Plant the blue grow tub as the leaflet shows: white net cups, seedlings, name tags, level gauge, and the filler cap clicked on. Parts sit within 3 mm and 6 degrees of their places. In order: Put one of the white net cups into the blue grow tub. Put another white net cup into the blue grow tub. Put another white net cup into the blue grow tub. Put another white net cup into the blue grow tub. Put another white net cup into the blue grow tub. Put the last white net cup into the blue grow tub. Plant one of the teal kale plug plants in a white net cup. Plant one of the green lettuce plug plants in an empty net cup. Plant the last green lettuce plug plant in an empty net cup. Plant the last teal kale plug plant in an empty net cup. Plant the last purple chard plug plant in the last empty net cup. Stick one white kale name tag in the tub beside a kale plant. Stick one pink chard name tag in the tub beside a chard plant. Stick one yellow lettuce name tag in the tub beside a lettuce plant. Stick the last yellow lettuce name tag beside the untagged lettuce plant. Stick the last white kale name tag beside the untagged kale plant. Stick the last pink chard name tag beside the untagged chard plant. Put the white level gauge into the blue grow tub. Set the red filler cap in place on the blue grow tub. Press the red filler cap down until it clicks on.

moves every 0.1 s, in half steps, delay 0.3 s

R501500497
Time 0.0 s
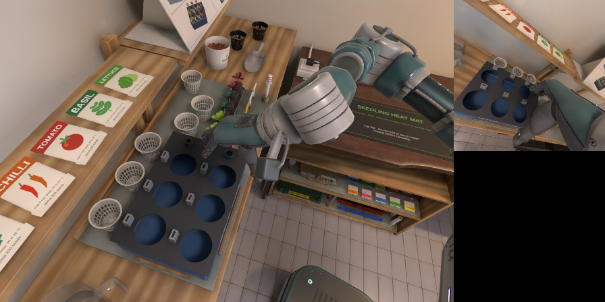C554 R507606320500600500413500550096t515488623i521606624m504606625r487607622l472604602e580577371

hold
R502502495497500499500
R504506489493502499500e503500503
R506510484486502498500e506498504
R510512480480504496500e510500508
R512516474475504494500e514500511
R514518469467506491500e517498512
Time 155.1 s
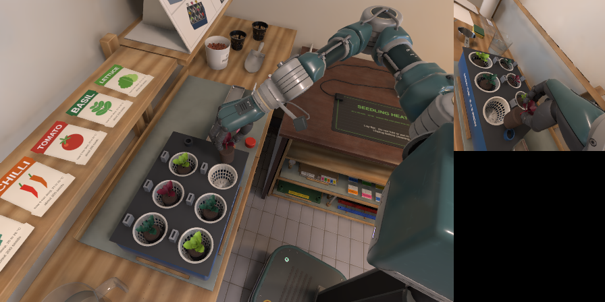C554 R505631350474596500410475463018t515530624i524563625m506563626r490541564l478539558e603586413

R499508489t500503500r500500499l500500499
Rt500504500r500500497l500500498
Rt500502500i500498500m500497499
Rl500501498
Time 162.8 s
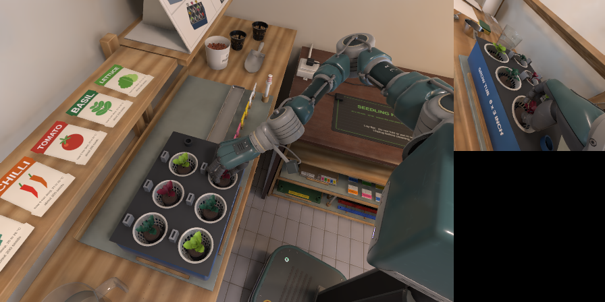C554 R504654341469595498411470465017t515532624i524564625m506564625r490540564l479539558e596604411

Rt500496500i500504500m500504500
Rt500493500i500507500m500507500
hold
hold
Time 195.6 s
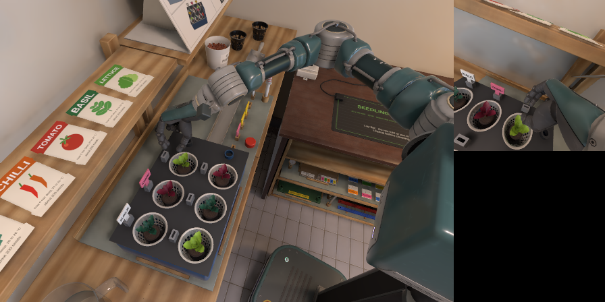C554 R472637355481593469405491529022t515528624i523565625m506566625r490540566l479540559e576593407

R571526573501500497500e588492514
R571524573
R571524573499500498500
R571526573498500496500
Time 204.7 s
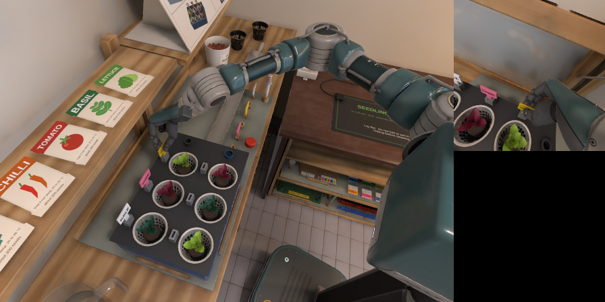C554 R462641355485594469405495530000t515540624i523554625m507554625r490542556l478542551e567593402

Rt500499500i500503500m500503500
Rt500498500i500503500m500503500
Rt500492500i500508500m500508500r500500503l500498503
Rt500491500i500508500m500508500r500499504l500499503
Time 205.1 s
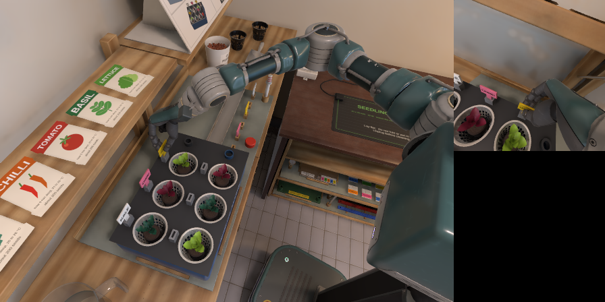C554 R462642356486594469405495530003t515538624i523556626m506556625r490542556l478542551e567593402

Rr500497505l501498506
Rm500503500r500499505l500499503
Rr500500504l500500503
Rt500499500r500501503l500500502
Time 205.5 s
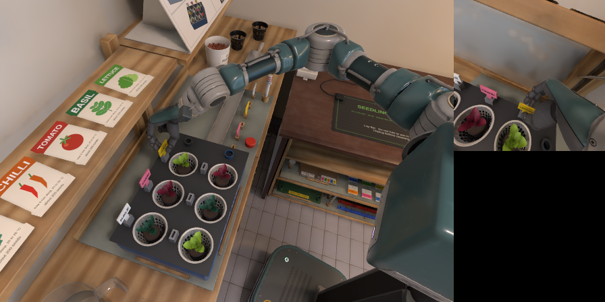C554 R463642355485594469405495530019t515530624i523564626m506564625r490541559l478541554e567593402

R502486499r500500502
R505466506501500502500r500500502
R520458524503500503500l501500501
R541466551508502503500r500500501e549478526
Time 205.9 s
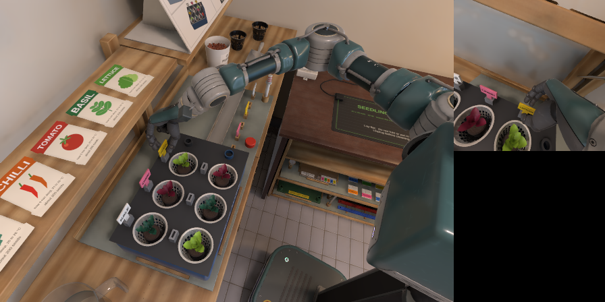C554 R463642355486594469405495530022t515528624i523565626m506566625r490541564l478540558e567593402

R560484572511502499500e567480531
R570502575512500497500l500499501e576488531
R573518572511500495500e578500526
R574522569511500495500e578504521
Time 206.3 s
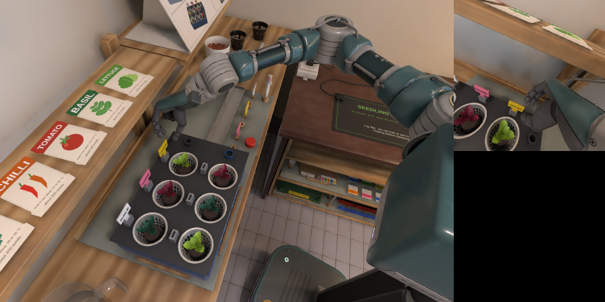C554 R468634364483595473405492531023t515528624i523565626m506566625r490540566l479540559e573590406

R574522569510500493500e578500517
R576528568510502493500e577498513
R574528569511502495500
R574528569511500495500
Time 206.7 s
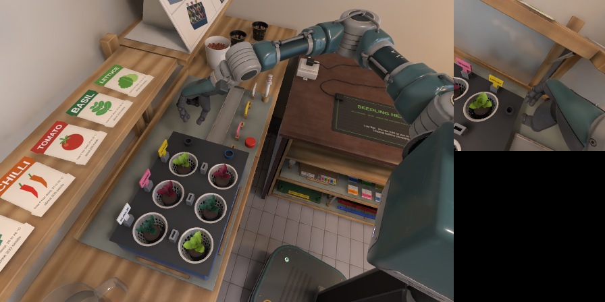C554 R484638380486597481405493530023t515528624i523565626m506566625r490540566l479539560e589588411

R574528569510500493500
R574528569510500493500
R573530567511500495500
R573532567511500495500
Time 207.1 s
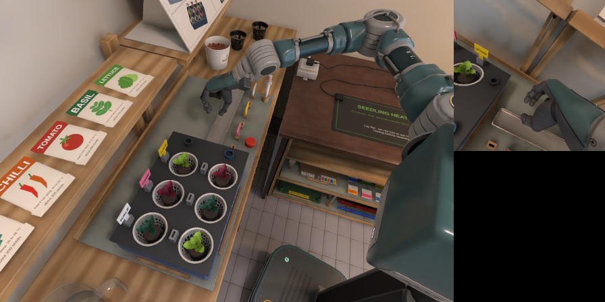C554 R499644396490599488405494531023t515528624i523565626m506566625r490540566l479539560e606588413

R571534567511500495500
R568536566509502496500
R558536555507502497500
R544532539507500497500
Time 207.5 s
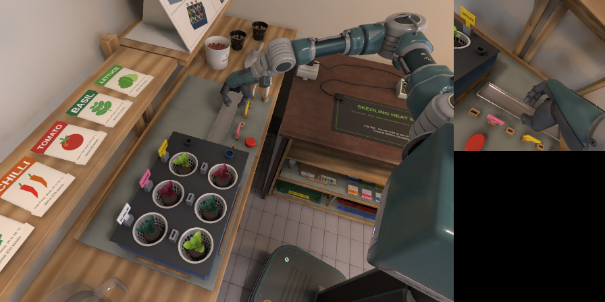C554 R515651411494600496405495530023t515528624i523565626m506566625r490540566l479539560e621589412

R525522521
R510512508
hold
hold
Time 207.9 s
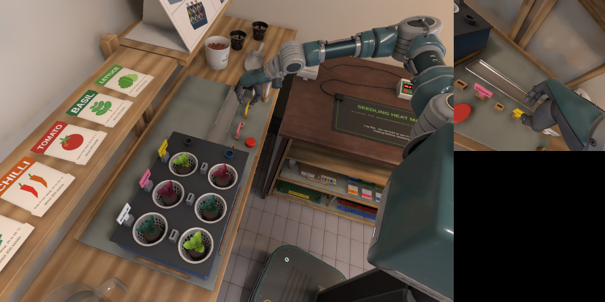C554 R526658422496600501405496531023t515528624i523565626m506566625r490540566l479539560e631590410

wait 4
R498498496
hold
hold
hold
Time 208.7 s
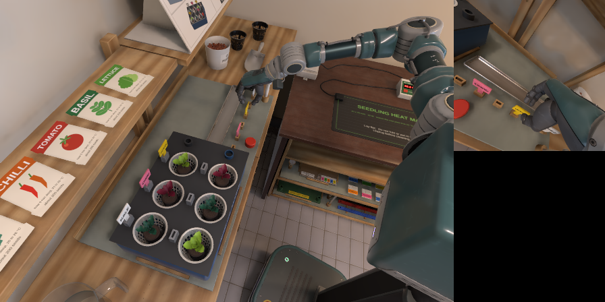C554 R526659423496600501405496531023t515528624i523565626m506566625r490540566l479539560e631590410

R501510497t500505500i500496500m500496500
R502522499t500506499i500497499m500498499
R502530499t500502500i500497500m500499500
R501530497t500502500i500498500m500499500e488500503
R501520497t501508498i500495499m500496499r500500498l500501498
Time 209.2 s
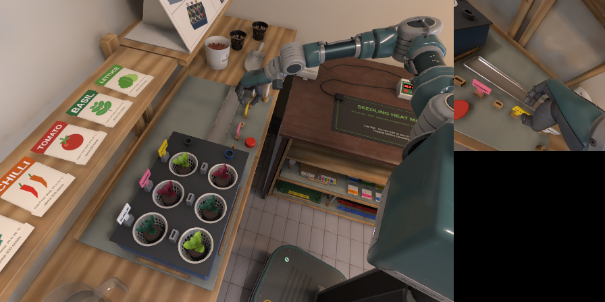C554 R526660423496600501405496531021t515529624i523565626m506565625r490540566l479539560e631590410

R499506498t500499500i500499500m500500501r499500500l501500500
Rt500505498i500497499m500498499r500500499l500500499
Rt499496501i500502501m500500501r500500501l500500501
hold
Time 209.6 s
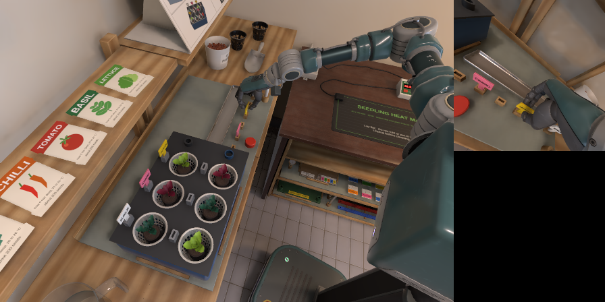C554 R526666423496600501405496531012t515534624i523560625m506562625r490540566l479539559e629590411

hold
Rt500501501i500497500m500498500
Rt500504501i500494500m500495500
Rt500505500i500494500m500495500
Rt500506500i500494500m500495500
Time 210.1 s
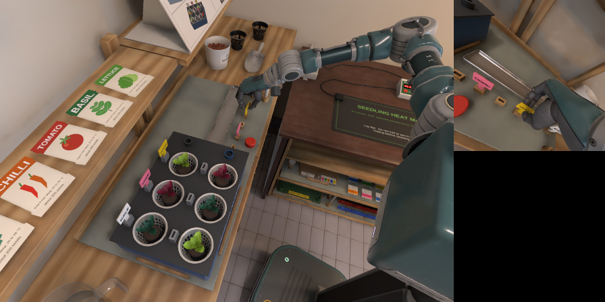C554 R526666423496600501405496531013t515533624i523561626m506561625r490540566l478539559e629591411

Rt500506500i500495500m500495500
Rt500502500m500495500
Rt501506498i499496498m500498499
Rt502514494i498492496m499495496r500500498l501500498
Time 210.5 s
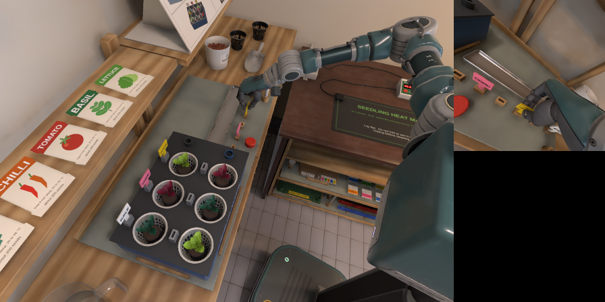C554 R526666423496600501405496531002t515538625i524554626m507556626r490540566l478539559e629591411

Rt503523490i497490495m499492494r500500497
Rm499491495l501500497
R500496496i497489495r500500497
R500480496i498488495r500500497l501500498
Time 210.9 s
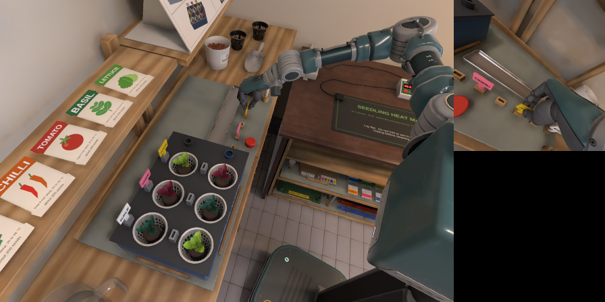C554 R526666423496600501405496531000t515539624i524552626m506554625r490540565l479539558e629591411

R498460490r500500497l500500498
R488444470r500500497l500500498
R478440448
R467440429m499490495r500501497l500501498
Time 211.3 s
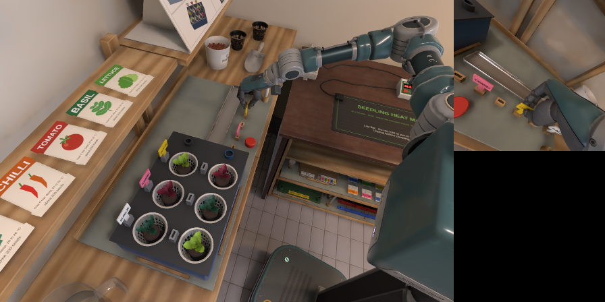C554 R526663423496600501405496531000t515540624i524553626m506554625r490540561l479539556e629590410

R461446417502500499500
R459454407
R462460403r500501498l500501498
R463466400e438490509
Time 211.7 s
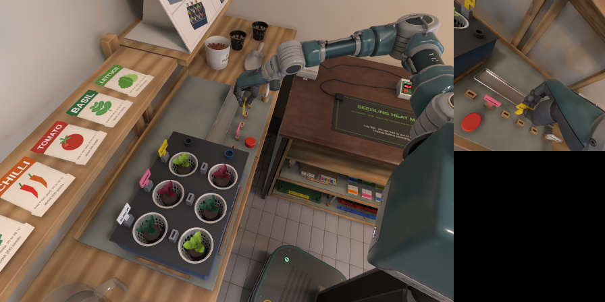C554 R521651412496600502405496531000t515540624i525552625m506554625r490541558l479540553e628589411

R463468400
R462470399r499502499l500501500
R464474398
R462474399
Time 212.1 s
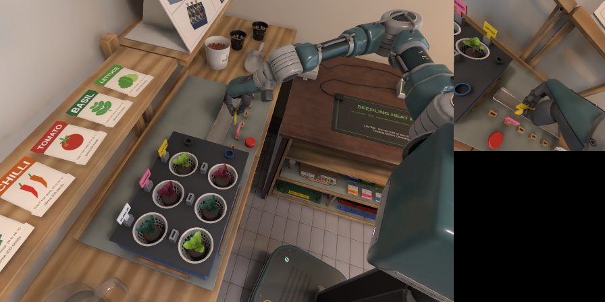C554 R513643392496600502405496531000t515540624i525552625m506554625r490542556l478541551e617588413

R462474399e403488490
R462474399
R464474398
R464478398
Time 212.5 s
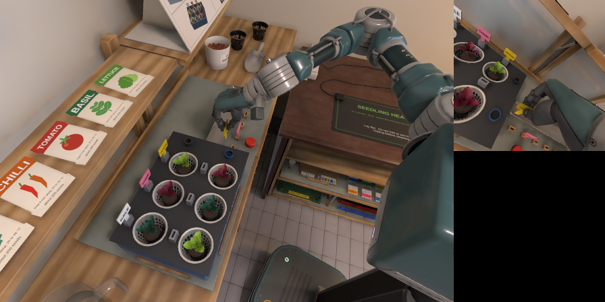C554 R504638371496600502405496531000t515540624i525552625m506554625r490543556l478542551e599587413

R461482397e397486458
R459486398
R459488398
R461490397
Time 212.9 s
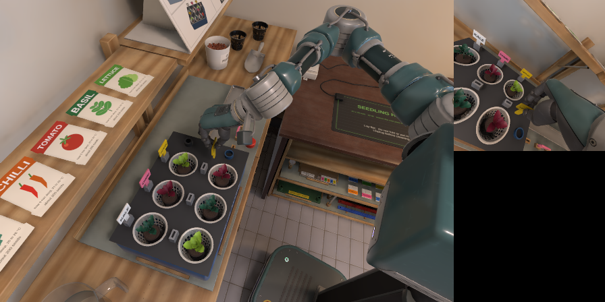C554 R497633349497600501405496530000t515540624i525552625m506554625r490543556l478542551e577585408

R461492397e413492430
R461496397
R461498397
R462504399
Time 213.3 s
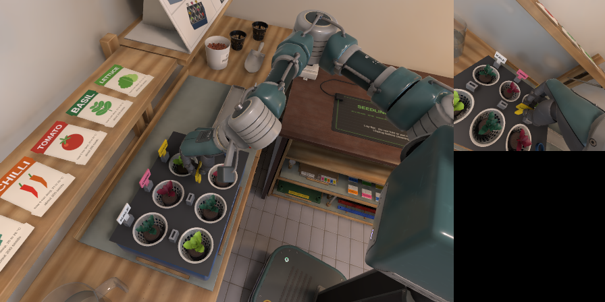C554 R488631328497600501405497530000t515540624i525552625m506554625r490543556l478542551e556583395

R464508404499500503500e442502417
R471514423
R482516447
R492512473
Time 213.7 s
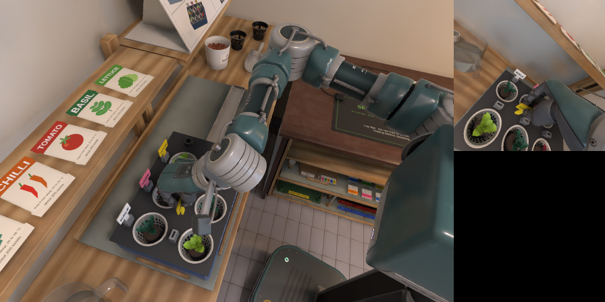C554 R480631307497600501405497530000t515540624i525552625m506554625r490543556l478542551e539583378

hold
hold
hold
hold
